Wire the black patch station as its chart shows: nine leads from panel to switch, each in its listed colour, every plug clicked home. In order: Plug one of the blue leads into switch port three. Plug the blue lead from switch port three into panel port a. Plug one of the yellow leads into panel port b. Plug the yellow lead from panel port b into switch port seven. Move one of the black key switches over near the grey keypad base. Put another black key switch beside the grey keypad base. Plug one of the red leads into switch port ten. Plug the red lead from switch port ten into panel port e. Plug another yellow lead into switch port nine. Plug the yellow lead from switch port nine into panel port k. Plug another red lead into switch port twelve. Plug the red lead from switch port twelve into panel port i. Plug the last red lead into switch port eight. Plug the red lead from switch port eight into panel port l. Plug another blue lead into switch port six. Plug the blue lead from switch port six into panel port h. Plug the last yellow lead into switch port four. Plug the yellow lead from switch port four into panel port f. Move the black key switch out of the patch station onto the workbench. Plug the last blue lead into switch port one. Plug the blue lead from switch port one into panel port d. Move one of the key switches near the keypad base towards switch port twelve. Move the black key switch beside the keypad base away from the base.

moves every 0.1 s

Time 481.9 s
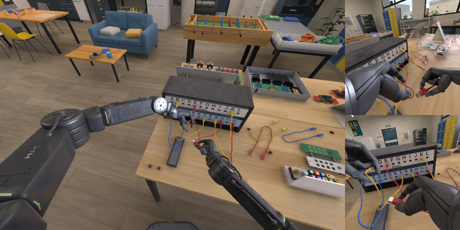C549 R534647334443565550565500576003t512528604i513549606m506538552r491535547l482535542e591621236 L523630346537584461427500431012t513478605i513444605m506463562r492466556l482467549e430577305 E500548

B500501500
B501507495
B503519485
B505533475
B508544467
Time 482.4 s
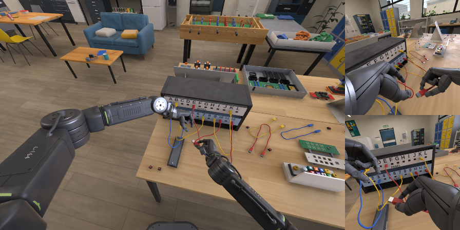C549 R533647335442565550565500576003t512528604i513549606m506538552r491535547l482535542e588621236 L522630347537584461427499431012t513478605i513444605m506463562r492466556l482466549e427577306 E500548

B509552461
B510557457
B510559456
B510556458
B509549462
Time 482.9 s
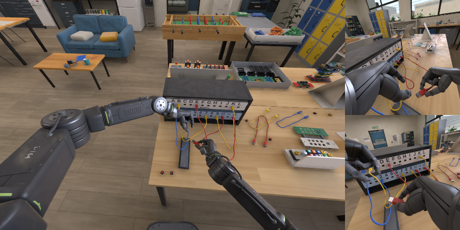C549 R535647335443565550565500576003t512528604i513549606m506538552r491535547l482535542e592621236 L523630347537584461427500431012t513478605i513444605m506463562r492466556l482466549e432577306 E500548

B508539469
B505528479
Rt502512496i502488496r500501500 B502514489
hold
hold
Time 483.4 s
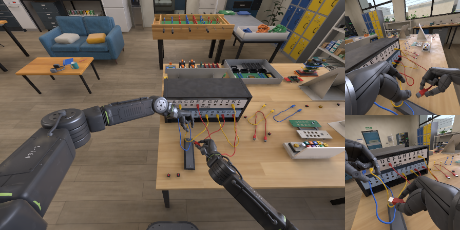C549 R535647334443565550565500576003t512528604i513550606m506538552r491536547l482535542e593620235 L524630346537584460427500431012t513478605i513444605m506463562r492466556l482466549e433577305 E500548

hold
hold
hold
R497499500
hold
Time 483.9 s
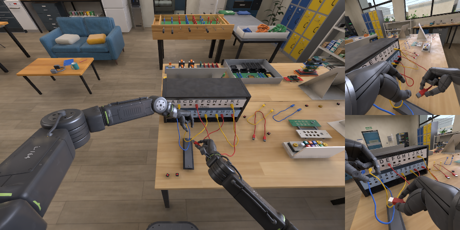C549 R535647334443565550565500576003t512528604i513550606m506538552r491536547l482535542e592621235 L523630347537584460427500431012t513478605i513444605m506463562r492466556l482466549e431577305 E500548

L500499498
hold
hold
hold
hold
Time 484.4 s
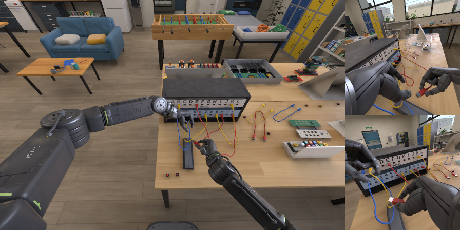C549 R534647335443565550565500576003t512528604i513550606m506538552r491536547l482535542e591621236 L523630347537584461427500431012t513478605i513444605m506463562r492466556l482466549e430577305 E500548

hold
hold
hold
hold
R506497506500504500500
R513495514499509499500
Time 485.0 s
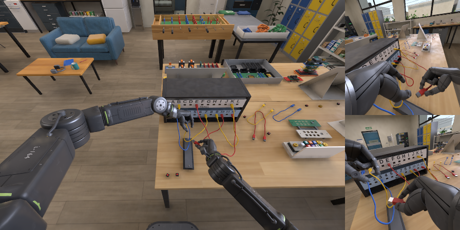C549 R535647335443565550566500575003t512528604i513550606m506538552r491536547l482535542e591621236 L523630347537584461427500431012t513478605i513444605m506463562r492466556l482466549e430577305 E500548

R522492523499515499500
R528489530499519499500
R535487537499523499500e481506527
R540485543498526498500e478505536
R543484547497529498500t503511496i502487495e475502543
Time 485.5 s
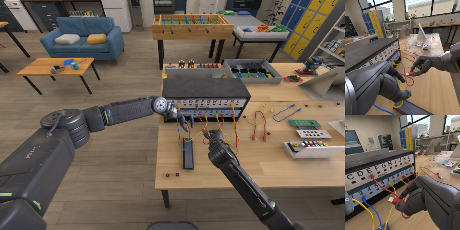C549 R549643350460567563585500553003t512528604i513550606m506538552r491536547l482535542e584623245 L523630347537584461427500431012t513478605i513444605m506463562r492466556l482466549e430577305 E500548

R544484549497530499500e472499549
R544484549498529499500e465497550
R542485548498528499500e462493551
R536489545498525499500e469487552
R529494542498521499500e479480552
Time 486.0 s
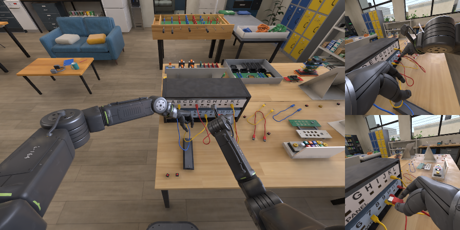C549 R568637371490570571599500514003t513527604i513549606m506538552r491536547l482535542e571621265 L523630346537584461427500431012t513478605i513444605m506463562r492466556l482466549e430577305 E500548

R520501537499515499500e486479545
R513506532499509500500
R506509525
R502508518
R500505510
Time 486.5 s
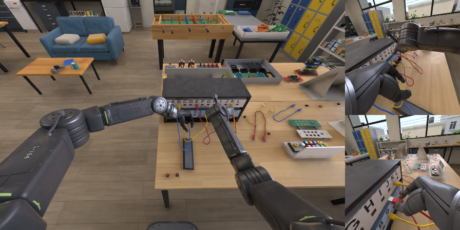C549 R574640385500571570600500500004t514527604i513549606m506538552r491536547l482535542e566614280 L523630346537584461427500431012t513478605i513444605m506463562r492466556l482466549e430577305 E500548

hold
R500500500
hold
hold
R500499501496500500500
R500499502492499500500
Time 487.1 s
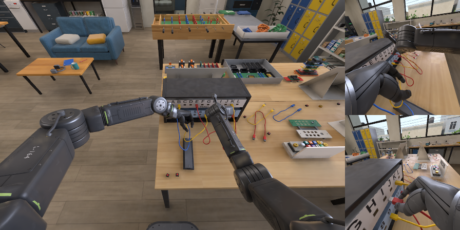C549 R575640387500572570600500500004t514527604i513549606m506538552r491536547l482535542e566613281 L523630346537584461427500431012t513478605i513444605m506463562r492466556l482466549e430577305 E500548

R499498503490499500500
R499498503491499500500
hold
R500499500497500500500t500512497i502489496
hold
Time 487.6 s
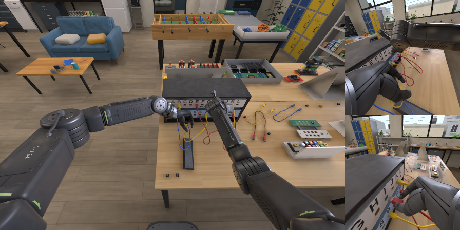C549 R575640388499579561600500501004t513527604i513549606m506538552r491536547l482535542e564610285 L523630346537584460427500431012t513478605i513444605m506463562r492466556l482466549e430577305 E500548

hold
hold
R500498501498502500500
R500498503496504500500
R500497504
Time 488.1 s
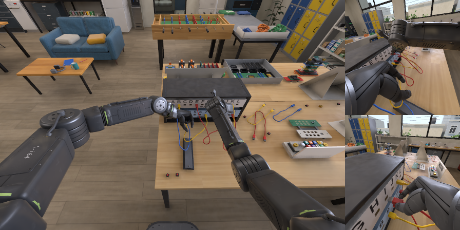C549 R575640389500581559600500499003t512528604i513549606m506538552r491536547l482535542e563608287 L523630346537584461427500431012t513478605i513444605m506463562r492466556l482466549e430577305 E500548

R499498503
R499498502
R500499502
R500499502
R500499502
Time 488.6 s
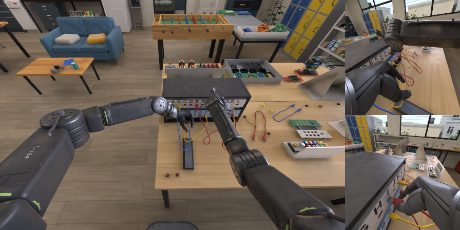C549 R575640390501582558600500498003t512528604i513549606m506538552r491536547l482535542e562606290 L523630346537584461427500431012t513478605i513444605m506463562r492466556l482466549e430577305 E500548

R499499503t503512496i502488496
R499500503
hold
R500500502
hold
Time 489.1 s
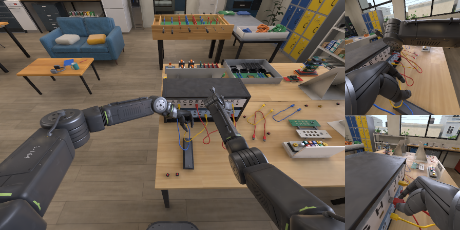C549 R575640392501582558600500497003t511528604i513550606m506538552r491536547l482535542e562605292 L523630347537584461427500431012t513478605i513444605m506463562r492466556l482466549e430577306 E500548

hold
Rt505511496
Rt505514495i502485494m500500501
R500501502t506521491i504478489l500500501
R500502503t507523490i505476488
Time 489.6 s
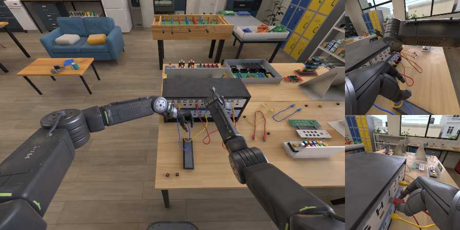C549 R575640392501582558600500497002t511528604i513549605m506538553r491536547l482535543e562605292 L523630347537584461427500431012t513478605i513444605m506463562r492466556l482466549e431577306 E500548

R499502503t507524490
R499501504
R498501505
R498501506
R498501506
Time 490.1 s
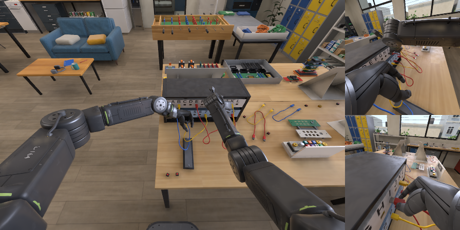C548 R574640393501582558600500497002t510529604i513549605m506538553r491536547l481535543e561604293 L523630347537584461427500431012t513478605i513444605m506463562r492466556l482466549e431577307 E500548

hold
hold
hold
hold
R499502503t509519492i504480491m500500499l500500499
R500502500t509517494i503482493
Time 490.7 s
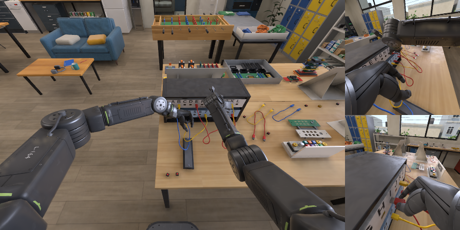C548 R574640393501582558600500497002t511529603i513550605m506538553r491536547l481535543e561603294 L523630347537584461427500431012t513478605i513444605m506463562r492466556l482466549e431577307 E500548

R501502498t509515495i503484494
R501502497t508514495i503485494
R501501497t506513496i502486495
R501499495t504513496
R501499495t504513496i502487496
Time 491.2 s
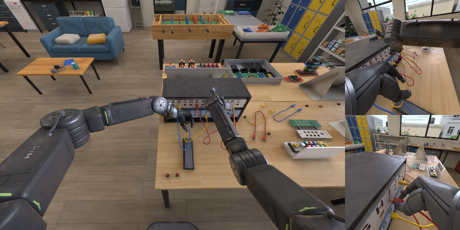C549 R575641390501582558600500498003t515527604i513549605m506538552r491536547l481535542e562606290 L523630346537584460427500431012t513478605i513444605m506463562r492466556l482466549e430577305 E500548

R501499495t503513496i502488496
Ri502489496
R500499497t502512496
hold
hold
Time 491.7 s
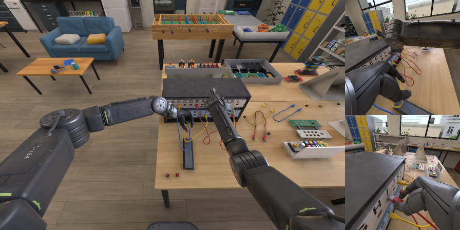C549 R575641390501582558600500498003t516528604i513549606m506538552r491536547l481535542e562606289 L523630346537584461427500431012t513478605i513444605m506463562r492466556l482466549e430577305 E500548

Rt500511496
hold
hold
hold
R500498497
hold
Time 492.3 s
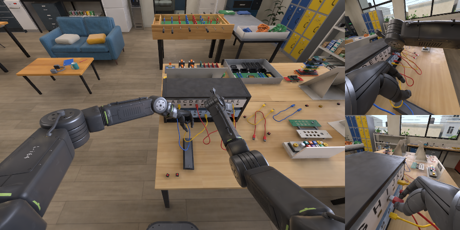C549 R575641390501582558600500498003t516528604i513549606m506538552r491536547l481535542e562606289 L523630346537584461427500431012t513478605i513444605m506463562r492466556l482466549e430577305 E500548

hold
Rt499511497i502488496
hold
hold
hold
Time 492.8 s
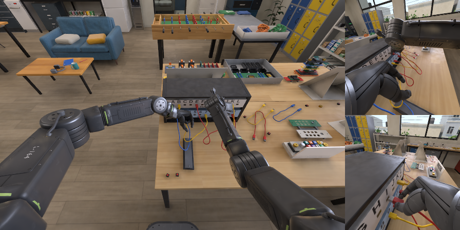C549 R575640389501582558600500498003t514528604i514549606m506538552r491536547l481535542e562607289 L523630346537584461427500431012t513478605i513444605m506463562r492466556l482466549e430577305 E500548

hold
R499499497502496500500
R500499495504492500500
R500499495506489500500
R501499497506489500500
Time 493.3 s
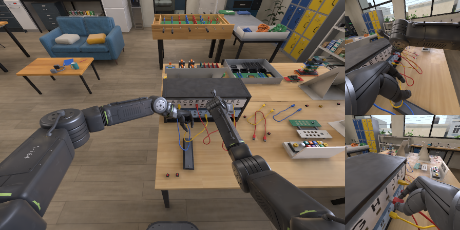C549 R575640389497579561600500505003t514528604i514549606m506538552r491536547l481535542e565610285 L523630346537584460427500431012t513478605i513444605m506463562r492466556l482466549e430577305 E500548

R500499498504492500500
hold
hold
hold
R500499499498502500500
